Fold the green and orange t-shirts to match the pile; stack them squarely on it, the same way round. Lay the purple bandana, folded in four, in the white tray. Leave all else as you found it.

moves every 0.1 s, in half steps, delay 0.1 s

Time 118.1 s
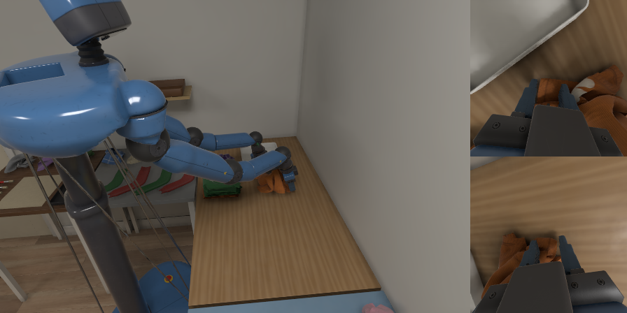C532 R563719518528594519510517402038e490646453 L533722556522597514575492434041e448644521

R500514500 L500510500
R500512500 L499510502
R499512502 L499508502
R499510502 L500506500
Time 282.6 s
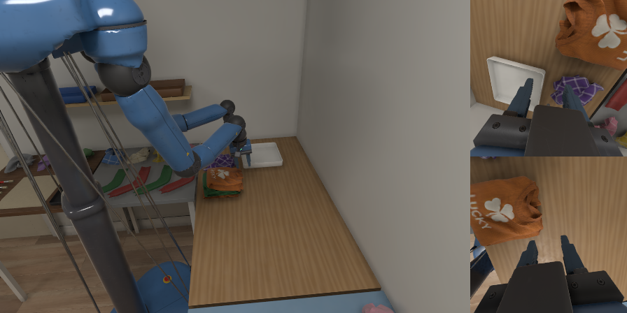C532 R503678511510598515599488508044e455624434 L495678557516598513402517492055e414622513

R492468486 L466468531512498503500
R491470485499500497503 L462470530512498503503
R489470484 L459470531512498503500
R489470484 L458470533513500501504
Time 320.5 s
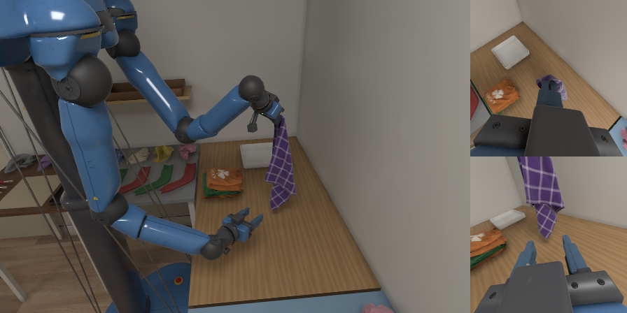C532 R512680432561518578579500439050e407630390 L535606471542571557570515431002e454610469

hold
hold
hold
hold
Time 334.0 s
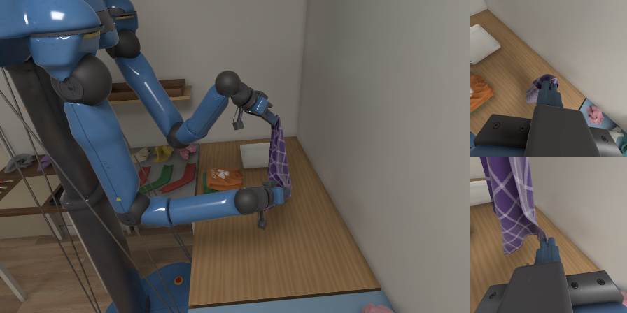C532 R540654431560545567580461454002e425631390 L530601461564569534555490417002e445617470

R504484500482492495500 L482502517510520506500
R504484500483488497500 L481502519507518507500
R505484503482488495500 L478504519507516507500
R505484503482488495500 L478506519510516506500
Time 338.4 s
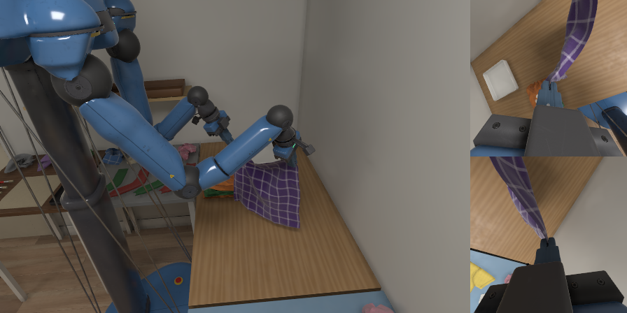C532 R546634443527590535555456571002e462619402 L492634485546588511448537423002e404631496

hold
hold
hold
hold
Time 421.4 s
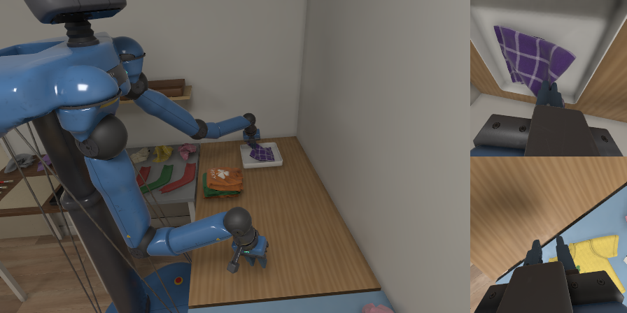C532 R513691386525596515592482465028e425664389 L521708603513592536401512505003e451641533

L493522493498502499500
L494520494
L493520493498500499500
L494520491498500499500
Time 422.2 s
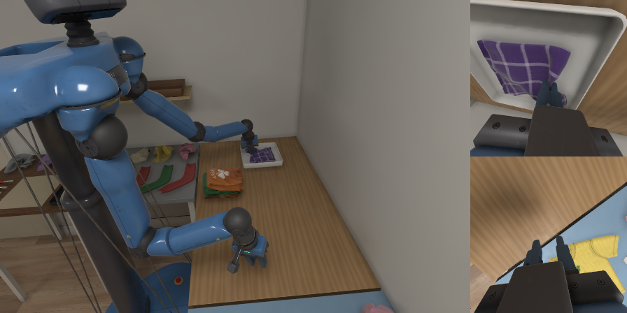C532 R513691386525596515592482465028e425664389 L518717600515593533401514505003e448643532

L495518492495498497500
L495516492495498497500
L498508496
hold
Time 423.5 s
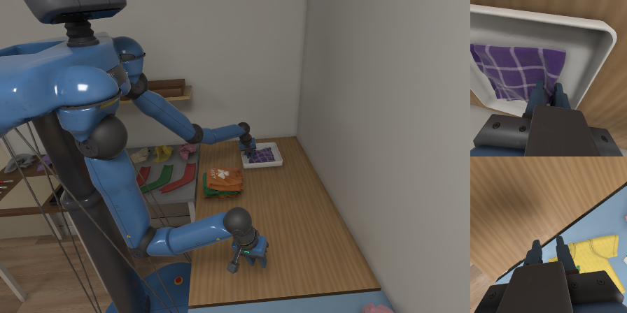C532 R513691386525596515592482465028e425664389 L516721598518594529402518503021e445646531

L496496500
L496492500498500499500
L496486500
L496478500499500497500
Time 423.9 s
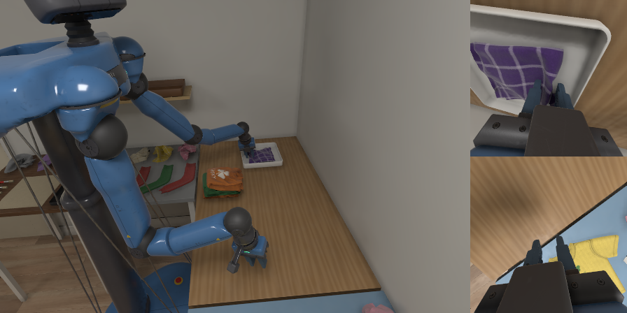C532 R513691386525596515592482465028e425664389 L515720598518594529402518503028e444647531

L496472500499500497503
L497468498
L498464499498500499506
L499464497498500496500
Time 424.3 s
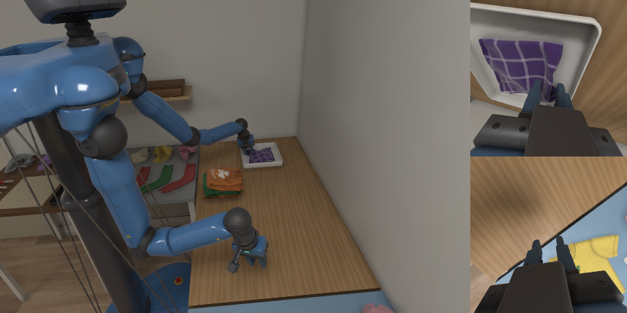C532 R513691386525596515592482465028e425664389 L514714598520594528402520503028e442648530

L501462498497500493510
L503458499496500491500
L504454498496500491504
L502452494498500492500
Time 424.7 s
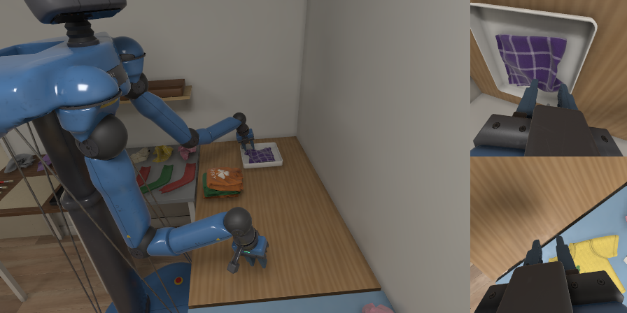C532 R513691386525596515592482465028e425664389 L514706598524593526403525503038e440650529

L503450495498500492504
L505446496498500492500
L505442496496500491504
L503440495496500491500
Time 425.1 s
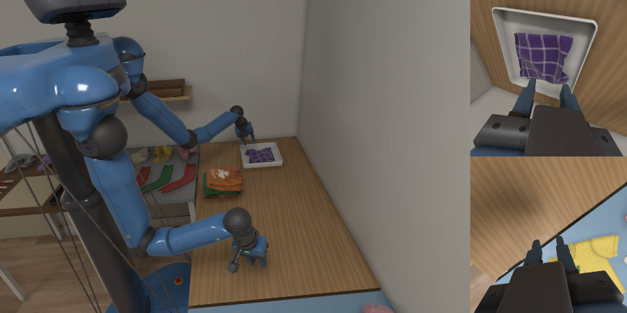C532 R513691386525596515592482465028e425664389 L515693596531592525405532502050e438651528

L503442495497500493500
L502464497498500496500
hold
hold
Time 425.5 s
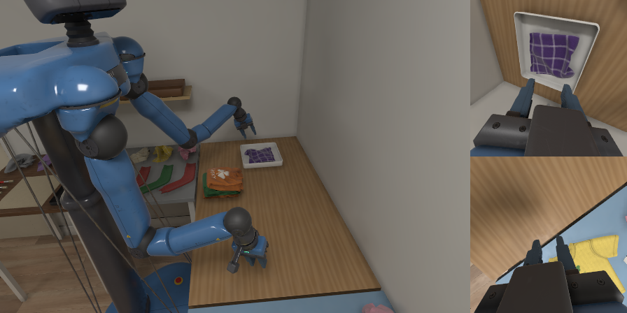C532 R513691386525596515592482465028e425664389 L516683595536591523407536501050e438650529

hold
R500500500
R500510500e500512500 L500508500e500512500
R498526499e500528500 L500524500e500528500
R500540500e500540500 L500540500e499540497
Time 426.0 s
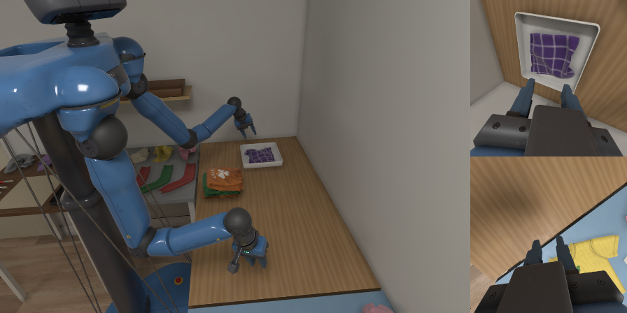C532 R513692386525596515592482465028e425665389 L516684596536591523407536501050e438651529

R500548500e497542501 L500550500e499544497
R500550500e497542501 L500552500e498544496
R500542500e500540500 L500542500e499542497
R500536500e503540499 L500536500e500540500
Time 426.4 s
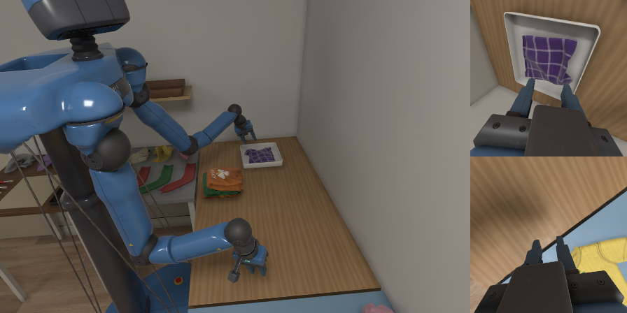C532 R513703386525596515592482465028e424676389 L516696596535591523407536501050e438663529

R500528500e506540499 L500528500e502540501
R500514500e506526499 L500514500e502526501
hold
hold
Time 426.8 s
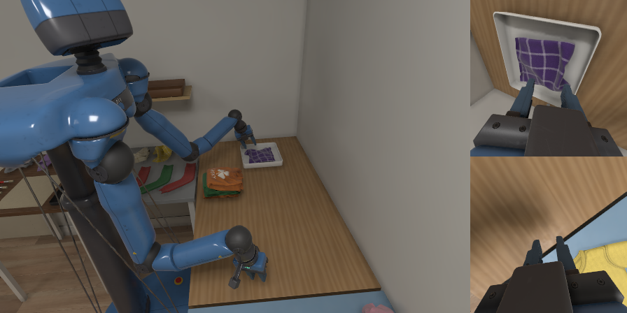C532 R513708386525596515592482465028e425682389 L516701596536591523407536501050e438668529

hold
hold
L491512504504496509488
L484524506507494519475
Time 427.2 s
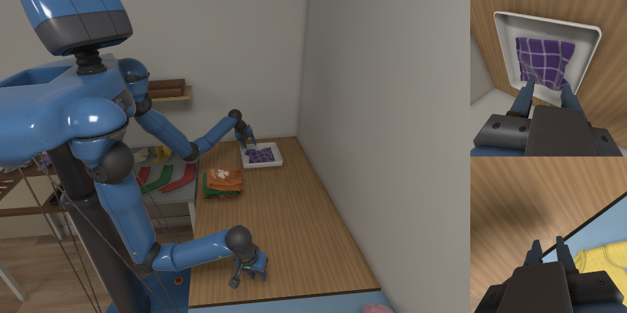C532 R513708386525596515592482465028e425682389 L516700596536591523407536501050e438668529

L481526507508494521500
L481526507507492523470
L483526508507492523500
L486526508506494520486
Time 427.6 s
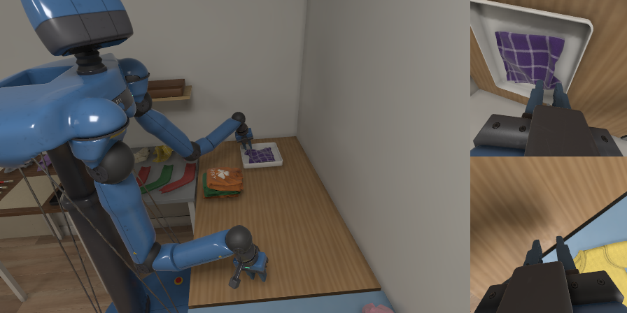C532 R513708386525596515592482465028e425682389 L512707597517594530402519497013e442667529

L487526506506494520500
L490528505506494520500
L493530503504496512500
L497532501502498504500
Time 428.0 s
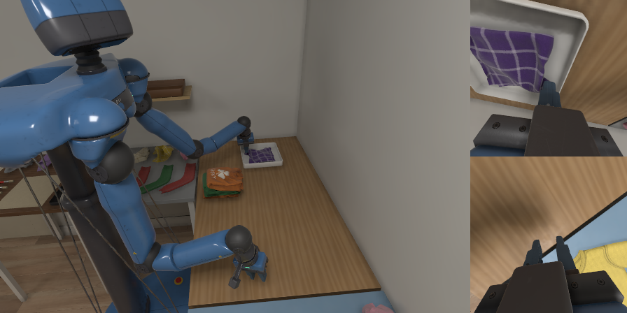C532 R513708386525596515592482465028e425682389 L509713599502594534400504493000e445665529

L497534501
L499534502
L499526502
L499518502
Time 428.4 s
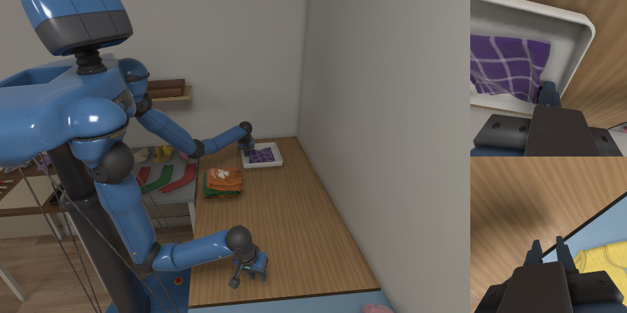C532 R513708386525596515592482465028e425682389 L509721599501594535400503493000e445665529

hold
L500502504
L500500507
L499500509
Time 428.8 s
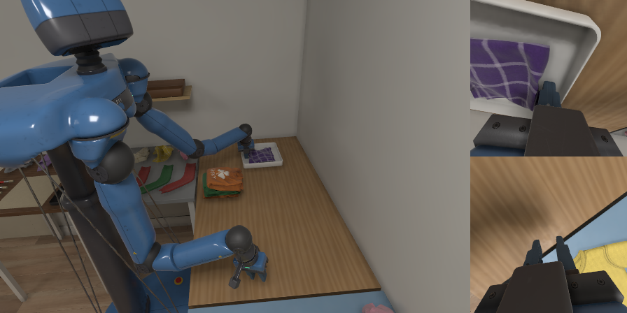C532 R513708386525596515592482465028e425682389 L509722600501594535400504493000e445664530

L497500512
L498498515
L499498516
L500498519
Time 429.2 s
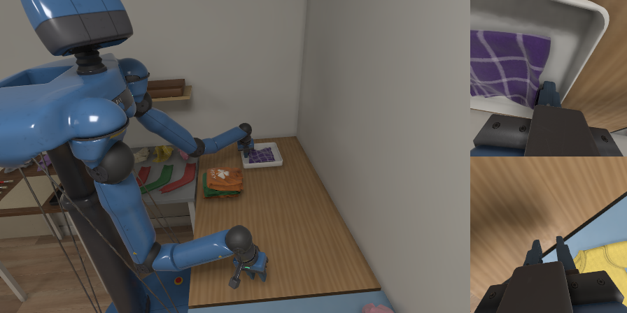C532 R513708386525596515592482465028e425682389 L508722602501594535400504493000e446663531

L499500521
L498500522
L498498525
L498498525
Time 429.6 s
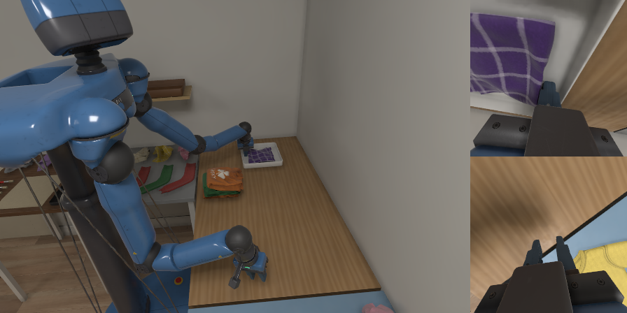C532 R513708386525596515592482465028e425682389 L508722607501594535400504493000e447660535

L497500524
L498498525
L499500516
hold
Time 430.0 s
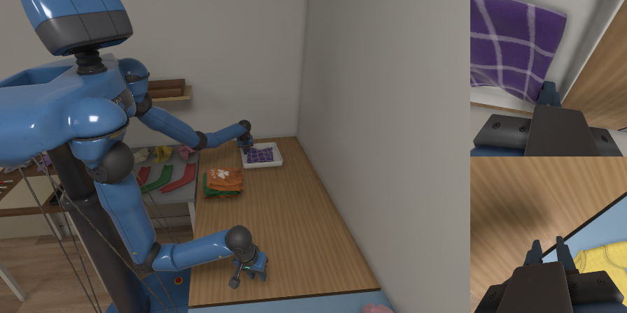C532 R513708386525596515592482465028e425682389 L507722613501594535400504493000e449657539

hold
hold
hold
L498498503
L497498508
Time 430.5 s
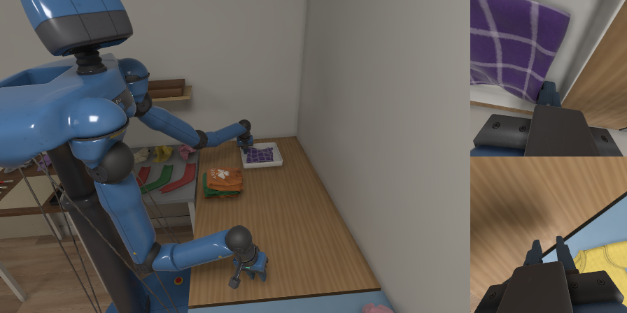C532 R513708386525596515592482465028e425682389 L508722613501594535400504493000e449657539

L497496508
L498494503
L499490502
L498486499
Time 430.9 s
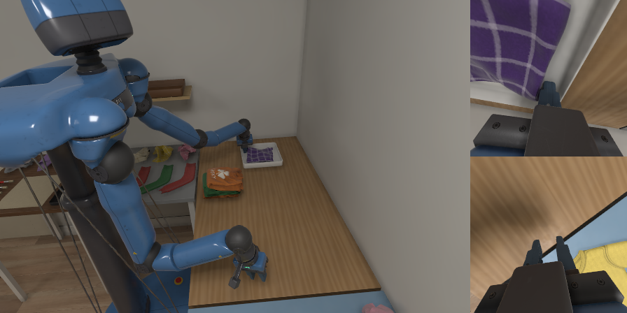C532 R513708386525596515592482465028e425682389 L507721614501594535400504493000e449657539

L497480498
L495474497
L495468497
L495466497
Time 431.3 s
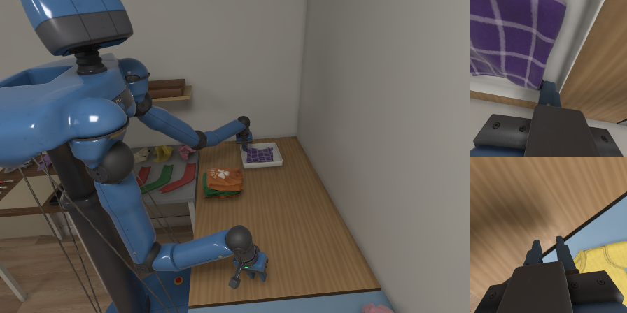C532 R513708386525596515592482465028e425682389 L506716614501594535400504493000e447658538

L497466498
L498466496500500500510
L502466494499502494500
L504468490500502488520
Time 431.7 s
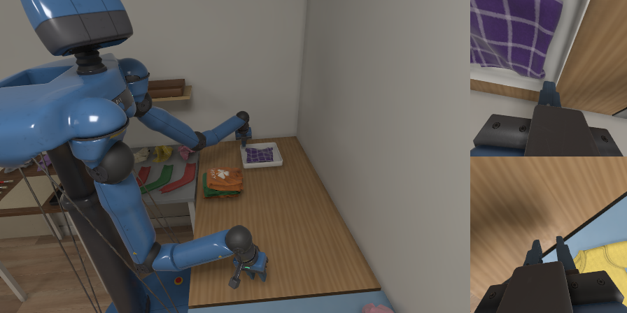C532 R513708386525596515592482465028e425682389 L506709613502594535400505493000e447659538

L504466490501502487500
L504464486502502485511
L505464482502502485500
L507464478500504486510
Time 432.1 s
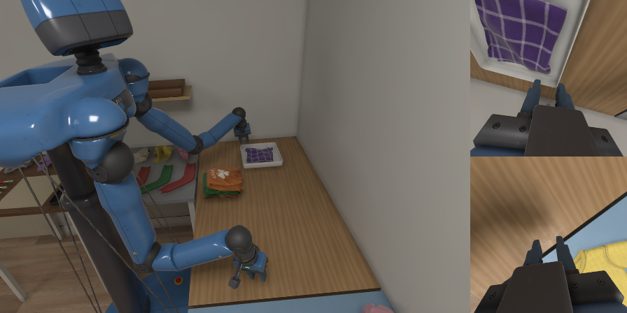C532 R513708386525596515592482465028e425682389 L507700610514592536402517495030e443664534

L508460477500504486500
L507460474500502486510
L509458470502502485500
L509458468502502485510
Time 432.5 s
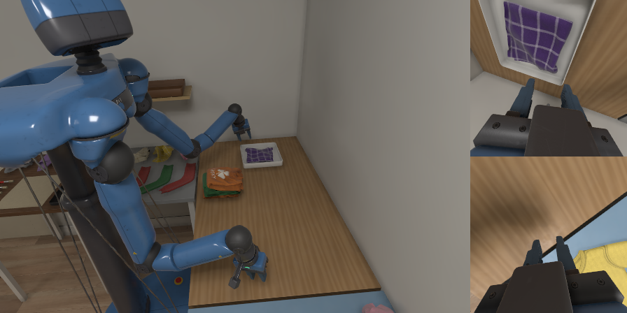C532 R513708386525596515592482465028e425682389 L509691604525590536404528498050e440667531

L510456466500502486500
L509460468500502488500
L506476480501502491500
hold
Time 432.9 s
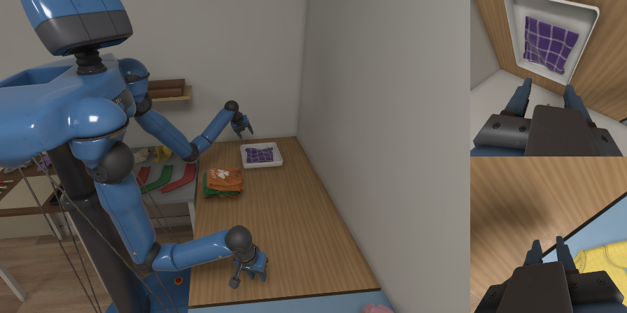C532 R513708386525596515592482465028e425682389 L511683597534587537407537500060e438669528

hold
L501500503
L501502503499500502496
L505522508497502508500
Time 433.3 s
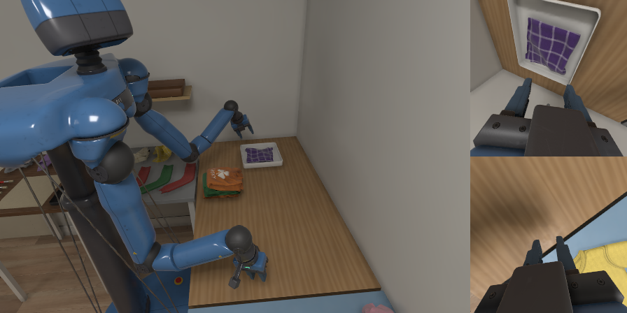C532 R513708386525596515592482465028e425682389 L511683598534587536407537499060e438669528

L509542515496502514493
L513550517495502516500
R500500500 L511552516494502517496
L509548515494502517500
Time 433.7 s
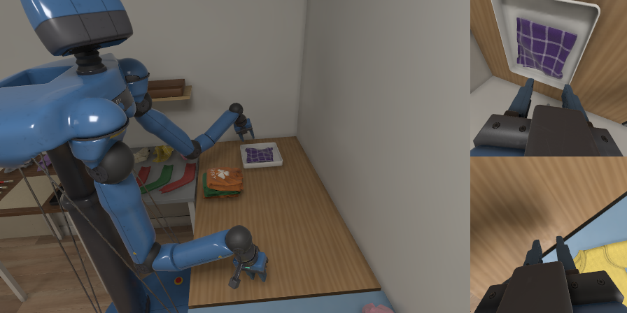C532 R513708386525596515592482465028e425682389 L513694601524592532403525500049e442665532

L508546514495502516496
L505544510495504516500
L505540508495504518497
L503538507495502518500
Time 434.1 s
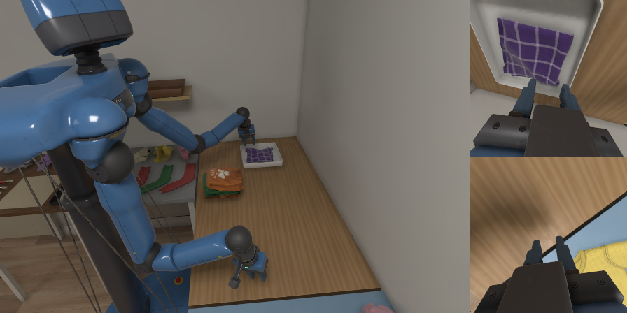C532 R513708386525596515592482465028e425682389 L514704604512595528401512501042e448660536

L501538503495502516500
L499538502496500510500
L500536500498500503500
L500534500499500502500
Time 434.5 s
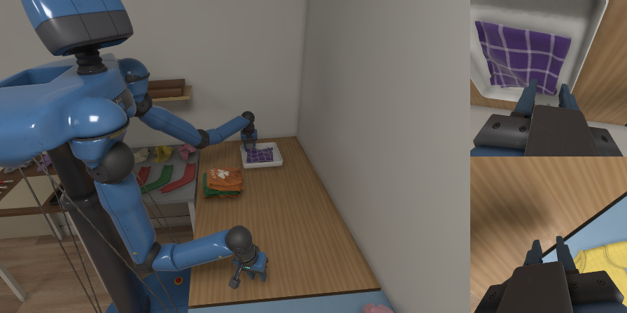C532 R513708386525596515592482465028e425682389 L515713604504597524400504502042e452656538

L500530500
L500530500499500502500
L500530500
L500528500499500502500
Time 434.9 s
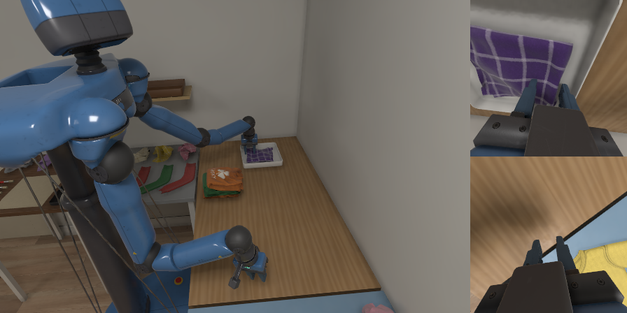C532 R513708386525596515592482465028e425682389 L515720604503597524400503502042e453654539

L498524499499500502500
L500512500
hold
L498502499
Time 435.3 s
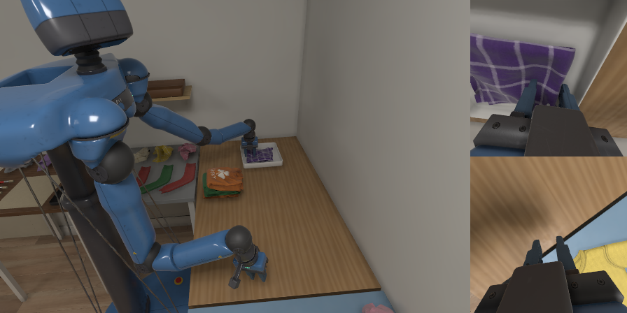C532 R513708386525596515592482465028e425682389 L515723604502597523400502502042e454653540

L498502499500500500496
hold
L500502500499500502496
hold
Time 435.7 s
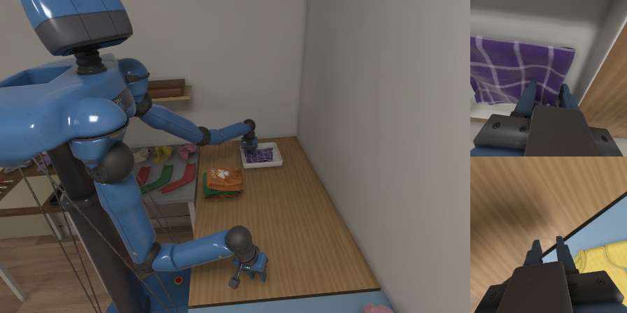C532 R513708386525596515592482465028e425682389 L515723604502597523400502502038e454653540

hold
hold
L500502500500500500496
hold
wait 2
